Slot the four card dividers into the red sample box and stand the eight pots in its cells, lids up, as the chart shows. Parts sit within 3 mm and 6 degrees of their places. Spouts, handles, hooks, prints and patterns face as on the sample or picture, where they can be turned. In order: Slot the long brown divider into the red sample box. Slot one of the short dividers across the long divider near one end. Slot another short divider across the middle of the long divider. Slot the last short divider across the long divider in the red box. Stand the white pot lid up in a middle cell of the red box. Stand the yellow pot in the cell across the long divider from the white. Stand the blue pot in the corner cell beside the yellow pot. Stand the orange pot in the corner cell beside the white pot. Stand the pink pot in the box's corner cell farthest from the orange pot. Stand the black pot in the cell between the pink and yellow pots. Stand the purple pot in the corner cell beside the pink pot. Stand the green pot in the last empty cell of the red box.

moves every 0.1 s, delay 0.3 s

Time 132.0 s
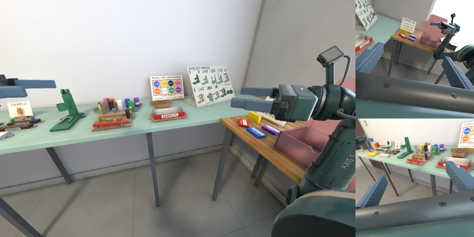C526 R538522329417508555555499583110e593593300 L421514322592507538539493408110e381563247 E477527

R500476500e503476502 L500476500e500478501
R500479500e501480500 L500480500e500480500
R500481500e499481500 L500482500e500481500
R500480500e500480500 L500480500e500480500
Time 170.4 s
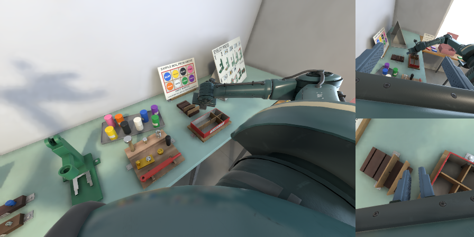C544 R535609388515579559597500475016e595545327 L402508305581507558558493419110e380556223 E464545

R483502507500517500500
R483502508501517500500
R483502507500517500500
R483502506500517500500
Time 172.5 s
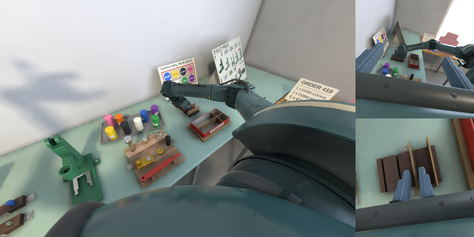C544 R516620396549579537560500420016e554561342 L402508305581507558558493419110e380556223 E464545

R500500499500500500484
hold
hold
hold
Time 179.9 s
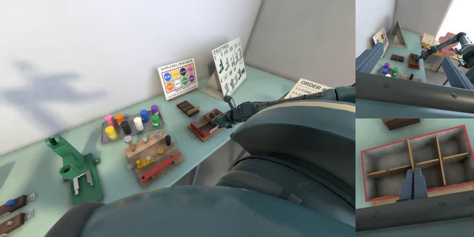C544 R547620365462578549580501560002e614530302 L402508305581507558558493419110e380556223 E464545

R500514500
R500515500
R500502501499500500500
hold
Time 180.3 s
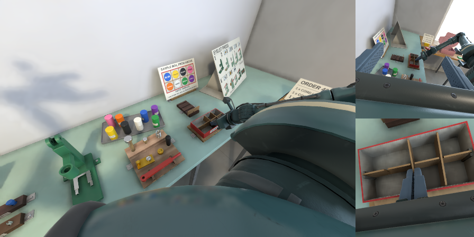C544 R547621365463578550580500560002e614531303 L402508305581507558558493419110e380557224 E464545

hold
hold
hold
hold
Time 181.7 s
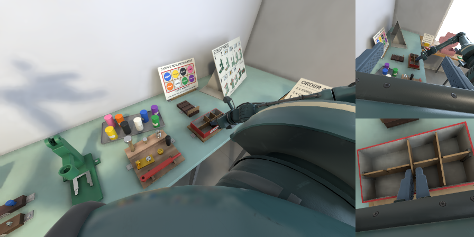C544 R548621365463579549580500559011e614530302 L402508305581507558558493419110e380556223 E464545

R502489500499504499500
R502485500499510499500
R501483502500515500500
R499485504500517500500
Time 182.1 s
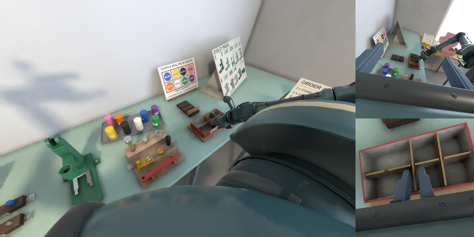C544 R548620365464579549581501558016e614529301 L402508305581507558558493419110e380556223 E464545

R497488506500518500500
R492494510500518500500
R488498512500518500500
R487499513500518500500
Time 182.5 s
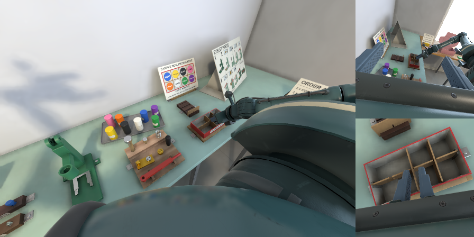C544 R548613365474580555591501542016e614530300 L402508305581507558558493419110e380556223 E464545

R488499513500519500500
R488500513500519500500
R487501513500518500500
R487500512500518500500
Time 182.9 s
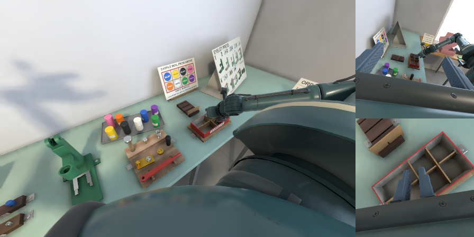C544 R543612370490580560599501515016e610535309 L402508305581507558558493419110e380556223 E464545

R487500511500518500500
R487500511500518500500
R487500511500518500500
R487500512500518500500e471507522
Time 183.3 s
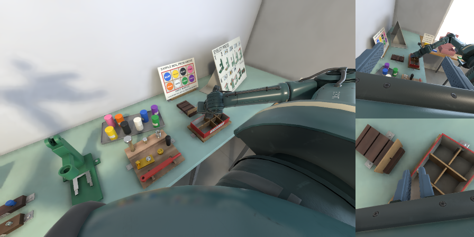C544 R538612376508580560599501487016e600541322 L402508305581507558558493419110e380556223 E464545

R487500512500518500500e469505521
R487500511499519500500
R487500510499518500500
R487500510500518500500
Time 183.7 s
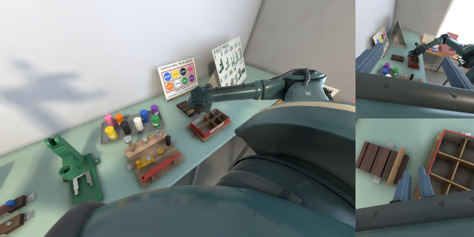C544 R531612382526580554590500456016e584546334 L402508305581507558558493419110e380556223 E464545

R488501510500518500500
R488502510500517500500
R489505508500514500500
R493510504500509500500
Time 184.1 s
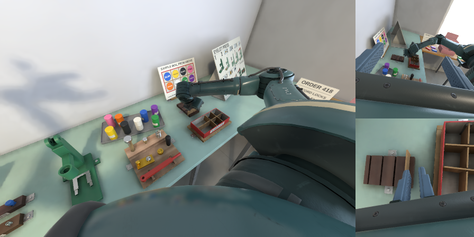C544 R526611386541580544574500433016e571549341 L402508305581507558558493419110e380556223 E464545

R497511502500504500500
hold
hold
R500500500
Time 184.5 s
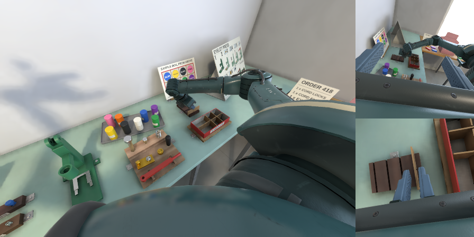C544 R522614389548580536560499420016e563552343 L402508305581507558558493419110e380556223 E464545

hold
R500502500
R500507500501500499500
R500511500502501499500
R500513500
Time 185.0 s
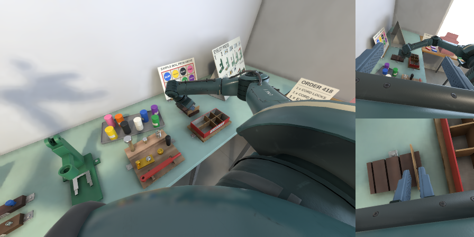C544 R522615389548580536560500420016e562552343 L402508305581507558558493419110e380556223 E464545

R500511500
hold
hold
R500500500500500500484
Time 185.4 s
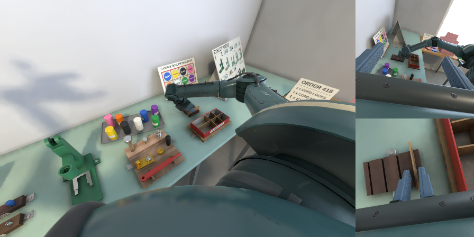C544 R522620389549579537559501419016e561554343 L402508305581507558558493419110e380556223 E464545

hold
hold
R500500500
hold
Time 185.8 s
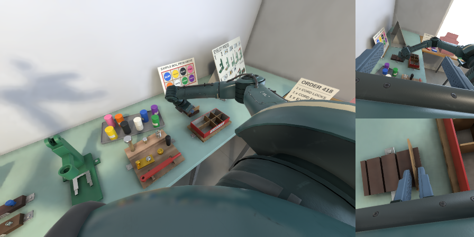C544 R522621389549579537559501420009e561555343 L402508305581507558558493419110e380556223 E464545

R500495500
R500488500500499500500
R499484501500494500500
R498482501500489500500
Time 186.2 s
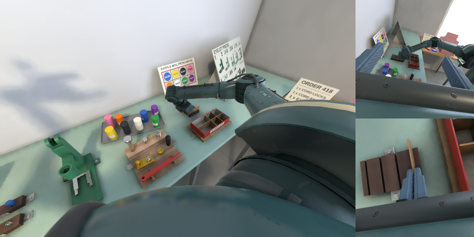C544 R522621389549579537559500420002e561555343 L402508305581507558558493419110e380556223 E464545

R499480502499485500500
R498479502499482500500
R500482499499482500500
R502487495499482500500
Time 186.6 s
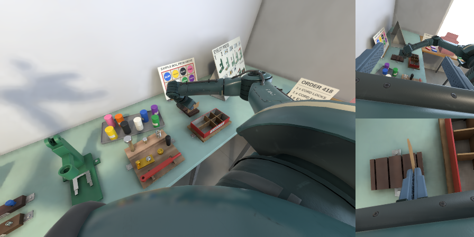C544 R521612390543579543571500430002e566551342 L402508305581507558558493419110e380556223 E464545

R505492490499482500500
R508497486500482500500
R510501484500481500500
R510501483499481500500
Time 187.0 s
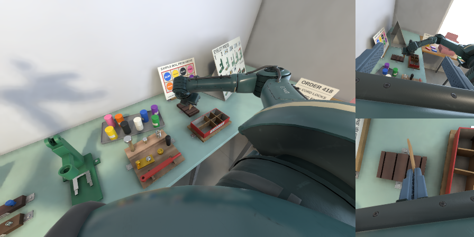C544 R522606388531580551586499449002e574548340 L402508305581507558558493419110e380556223 E464545

R510500483499482500500
R509500483499482500500
R509501482499482500500
R510501483499482500500
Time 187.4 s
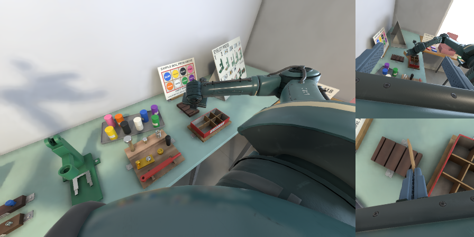C544 R526606381515580558597499476002e587545333 L402508305581507558558493419110e380556223 E464545

R510500483499482500500
R509500482499482500500
R509501481499482500500
R510501481499482500500
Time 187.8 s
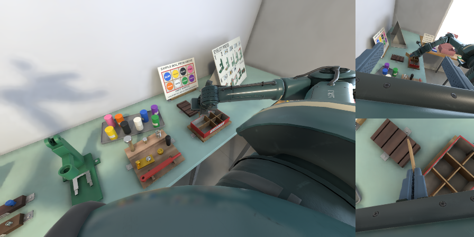C544 R530606372496581558600499507002e602540321 L402508305581507558558493419110e380556223 E464545

R510500482499482500500
R510500482499482500500e517491470
R508502483499482500500
R507504485499483500500
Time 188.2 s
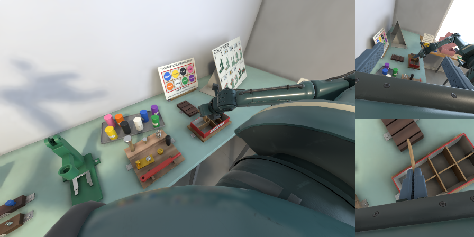C544 R534606365482582554595500532002e609536311 L402508305581507558558493419110e380556223 E464545

R505506491499487500500
R501506497499492500500
R499505500500496500500
R500502500
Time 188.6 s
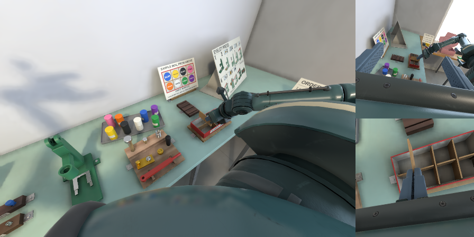C544 R538607358469583547583501555002e615532300 L402508305581507558558493419110e380556223 E464545

hold
hold
hold
R499502500
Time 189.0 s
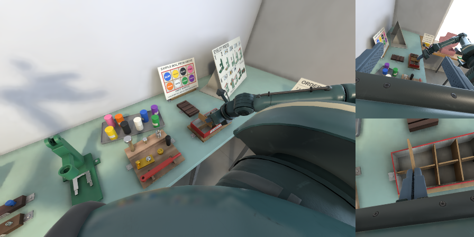C544 R538609357466583545580501560002e615531299 L402508305581507558558493419110e380556223 E464545

R499504499499500499500
R500504500
R500504500
R500503500
R499502501
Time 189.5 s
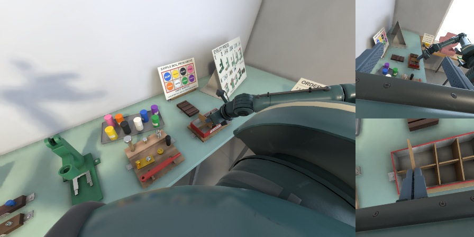C544 R537610357466583544580501560002e615531300 L402508305581507558558493419110e380556223 E464545

R500502501501500501500
R501503500502500502500
R500504500503500502500
R500504499
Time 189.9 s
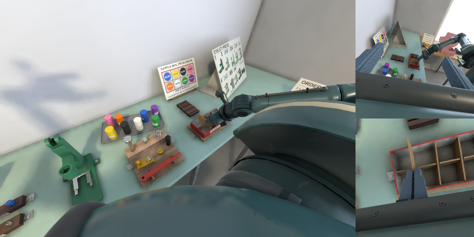C544 R537611357467583544580501560002e614532301 L402508305581507558558493419110e380556223 E464545

R500504499502500501500
R500505500
R500506499
R500508500
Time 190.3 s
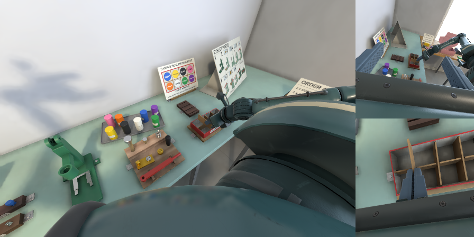C544 R538613357464581547580500560002e615532300 L402508305581507558558493419110e380556223 E464545

R501510500499500500500
R501511500
R500501501500500500500
R500498501499500499500
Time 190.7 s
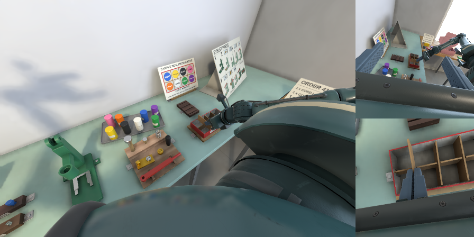C544 R537613357464579549580500560002e615532300 L402508305581507558558493419110e380556224 E464545

hold
hold
hold
hold
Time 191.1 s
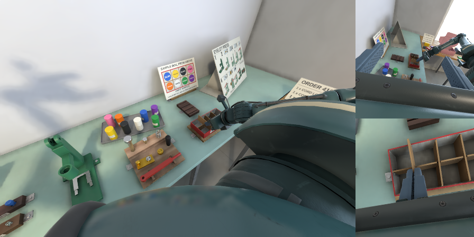C544 R538614357463579549580500560002e615532300 L402508305581507558558493419110e380556223 E464545

hold
R500501500500500500500
R500504500
R500506500
R500507499499500500500
R500509500
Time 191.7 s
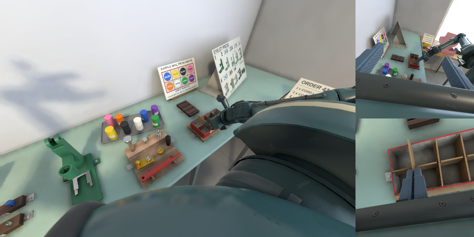C544 R538615357464579549580500560002e614532301 L402508305581507558558493419110e380556223 E464545

R500512500
R500512500
R500512500
R500513500
